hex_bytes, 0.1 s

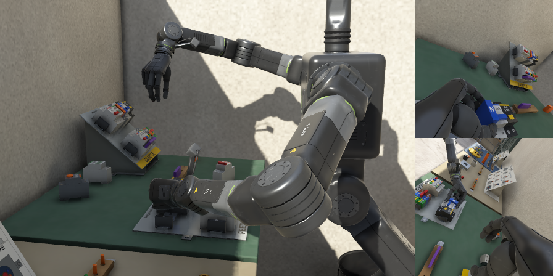R -150 174 1305, 0 100 0, -33 0 -94, 52, tips 15 13 124, 24 80 126, 6 80 125, -10 40 66, -21 39 60. L -91 385 1023, 16 38 91, 98 0 -18, 25, tips 18 -19 124, 15 -73 125, 6 -45 62, -10 -43 56, -22 -42 51. Base. Camera 458, 0 23 97, 100 -1 0

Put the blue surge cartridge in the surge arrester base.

8008008008008008007538008008008008008008008008008008008008008008008178007F5800800800E2382685880E80079980D800800800800800800800800800800800800
